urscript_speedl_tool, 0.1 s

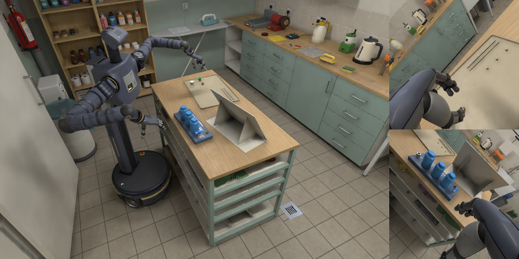R -277 837 1022, 1 100 0, 78 0 63, 96, tips 15 -12 123, 21 106 124, 4 106 125, -13 107 122, -28 104 102. L -12 877 1886, -1 100 0, -99 -1 -12, 35, tips 15 -22 124, 24 -72 125, 6 -72 125, -10 -40 66, -21 -39 60. Base. Camera 1930, -3 63 78, 100 5 0

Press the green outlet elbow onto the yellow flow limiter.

speedl(in_tool([0.000, 0.000, 0.000, 0.00, 0.00, 0.00]), a=5) # right
rq_move(0) # right
set_thumb([0.000, 0.000, 0.000]) # right
set_index([0.000, 0.000, 0.000]) # right
set_middle([0.000, 0.000, 0.000]) # right
set_ring([0.000, 0.000, 0.000]) # right
set_little([0.000, 0.000, 0.000]) # right
speedl(in_tool([-0.234, -0.041, 0.028, -0.02, -0.03, -0.30]), a=5) # left
rq_move(163) # left
set_thumb([0.000, 0.000, 0.000]) # left
set_index([0.000, 0.000, 0.000]) # left
set_middle([0.000, 0.000, 0.000]) # left
set_ring([0.000, 0.000, 0.000]) # left
set_little([0.000, 0.000, 0.000]) # left
set_base([0.000, 0.000, 0.00])
